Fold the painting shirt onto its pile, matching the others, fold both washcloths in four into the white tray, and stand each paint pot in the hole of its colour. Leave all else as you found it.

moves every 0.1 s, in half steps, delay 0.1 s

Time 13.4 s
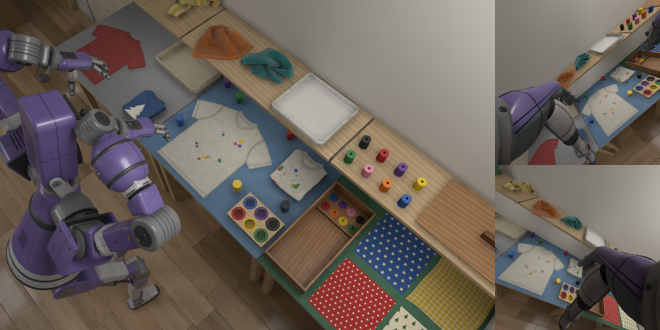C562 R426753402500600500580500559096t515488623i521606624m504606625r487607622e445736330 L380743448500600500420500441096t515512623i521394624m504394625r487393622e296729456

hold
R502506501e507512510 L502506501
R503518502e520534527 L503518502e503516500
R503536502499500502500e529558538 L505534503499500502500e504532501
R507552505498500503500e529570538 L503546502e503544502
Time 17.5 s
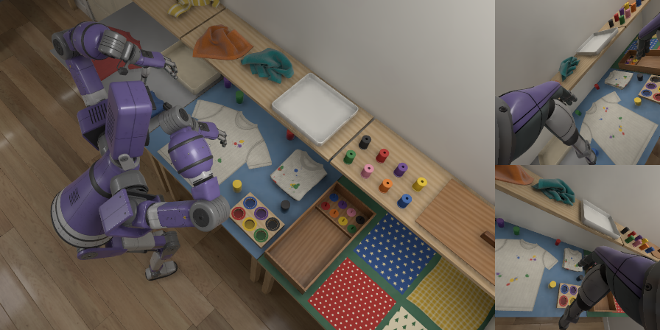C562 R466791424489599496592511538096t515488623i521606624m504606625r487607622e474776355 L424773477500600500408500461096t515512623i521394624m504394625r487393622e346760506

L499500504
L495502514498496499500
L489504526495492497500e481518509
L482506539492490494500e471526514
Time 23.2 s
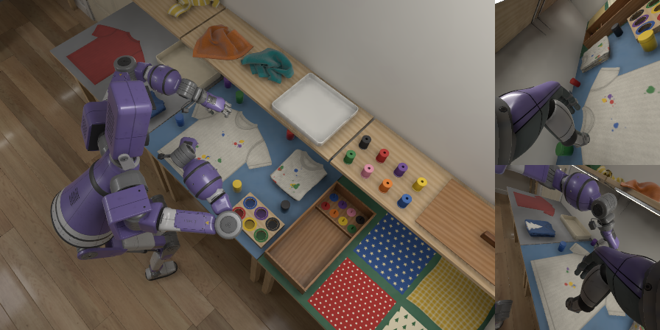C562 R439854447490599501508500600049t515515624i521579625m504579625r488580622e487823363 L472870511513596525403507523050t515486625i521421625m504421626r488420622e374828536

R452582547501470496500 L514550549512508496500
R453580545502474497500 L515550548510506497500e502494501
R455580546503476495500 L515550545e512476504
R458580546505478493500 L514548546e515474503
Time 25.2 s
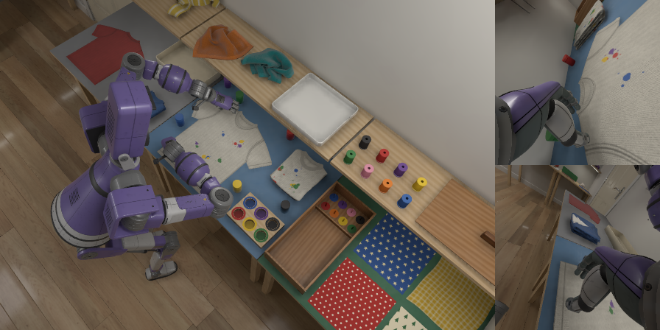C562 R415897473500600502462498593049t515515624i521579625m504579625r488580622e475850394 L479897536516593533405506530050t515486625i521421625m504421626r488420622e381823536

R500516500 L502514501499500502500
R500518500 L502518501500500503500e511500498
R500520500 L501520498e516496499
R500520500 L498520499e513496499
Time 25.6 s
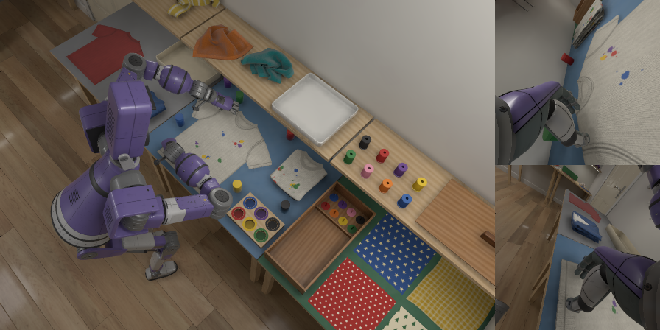C562 R415900473500600502462498593049t515515624i521579625m504579625r488580622e475852393 L479900536515593533405505530050t515486625i521421625m504421626r488420622e383823536

R500518500 L500516500e508502499
R500512500 L500512500e508504499
Le506504499
hold
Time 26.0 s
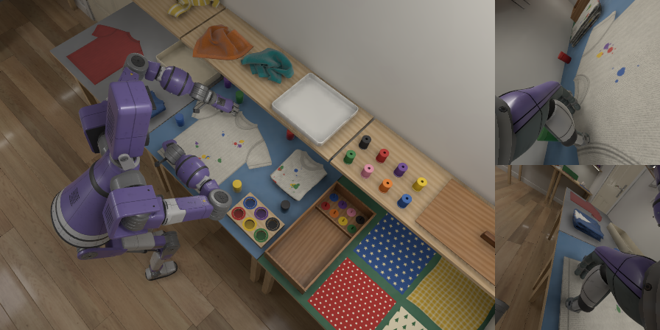C562 R415903473500600502462498593049t515515624i521579625m504579625r488580622e474854393 L479903536515593533405505530050t515486625i521421625m504421626r488420622e385824536

R500500500
hold
hold
R500504500 L500504500
R500506500 L500506500
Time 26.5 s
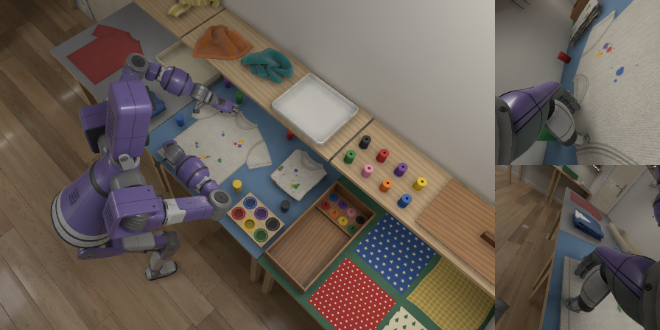C562 R415904473500600502462498593049t515515624i521579625m504579625r488580622e474854393 L479903536515593533405505530050t515486625i521421625m504421626r488420622e384824536

Rt500499501
hold
L499504502499500502500
hold
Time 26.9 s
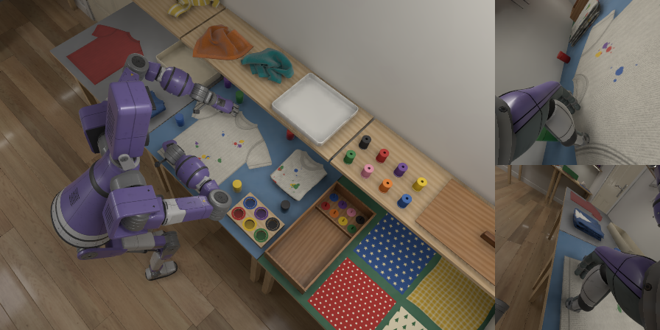C562 R415904473500600502462498593049t515515625i521579625m504579625r488580622e474854393 L479904536515593533405505530050t515486625i521421625m504421626r488420622e385824536

hold
R504506498t500502500i500497500m500497500r500497500 L501504498t500497500i500503500m500503500r500503500
R505506496t500507499i500496500m500498500r500493500 L502504497t501494499m500502499r500506500
R505506496t501519497i500490499m500495499 L503504495t501482497i500509499m500505499
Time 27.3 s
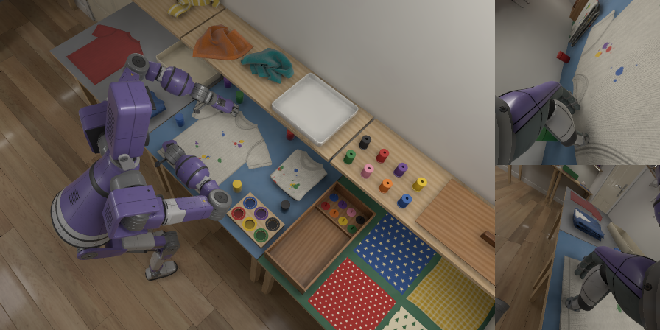C562 R415904473500600502462499593047t515516625i521578625m504578625r488579622e474854393 L479904536514593533405504530048t514485625i521422625m504422626r488422622e385824536

R507506497t502530492i500484497m500491498r500494500 L503502495t503471493i500516497m500508498r500505500
R507504497t503531490i500482495m500489497r500496500 L503502495t503469491i500518496m500510498r500504500
R507502497t502522492i499485496m500489498r500494500 L502502497t502477492i500516496m500510498r500505500
R505500496t500508498i500492498m500493499r500493500 L503500495t501489497m500508499r500507500
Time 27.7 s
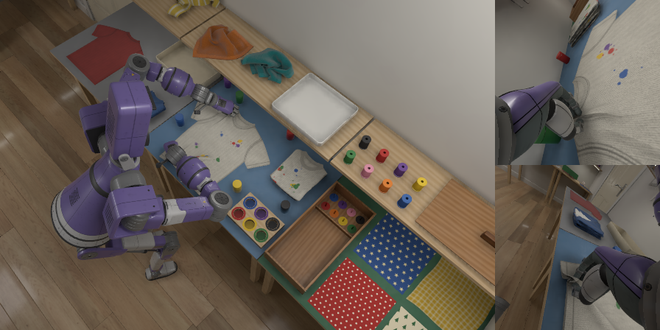C562 R416904472500600502462498593005t517545617i521561622m504568623r488571622e474854392 L480904535514593533405504530006t517455618i521438622m504431623r488428622e386824536

R504500498t500501501i500495500m500496501r500493500 L503500495t500498501i500505500m500506500r500507500
R505500496m500497501r500494500 L505500493t500500501r500506500
R507502497t500500501r500495500 L503500495t499501501m500503500r500505500
R507502497m500497500r500496500 L502502494t499501501i500505499m500502500r500505500
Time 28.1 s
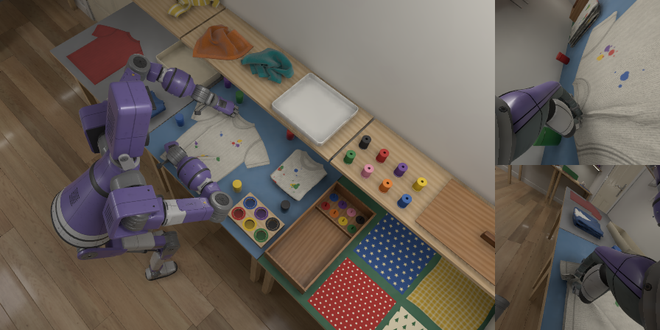C562 R417904471500600502462498592002t517544619i521560623m504563624r488563622e475853390 L481904533514593533405504530000t517454618i521440623m504439623r488437622e386824535

R507502497t500503500i499494499m500497500r500497500 L502502494t500499500i500505499m500502500
R505500496t500507498i499493498m500496499r500497500 L503502495t500496500i500506499m500502500r500503500
R505502496t501510496i499491498m500495499 L503502495t501492498i500507498m500503500r500502500
R505502496t502517493i500487496m500493498r500498500 L503502495t502485494i499512496m500506499r500502500
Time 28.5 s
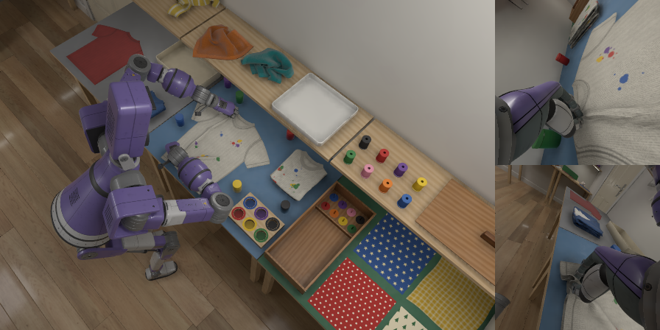C562 R418904471500600502462498593001t516543620i520559624m504561624r488559622e475853390 L481904533514593533405504530000t516455620i521442624m504441623r488440622e387825535

R507502497t502518492i500486495r500498500 L503502495t502483492i499514495m500506499r500503500
R507502497t502519491i500485495m501493498r500498500 L503502495t502482491m500506498
R507502497t502520490i499484494m501492497r500497500 L503502495t502482491i499516494m500505498r500503500
Lt502481491i499517494m500504499
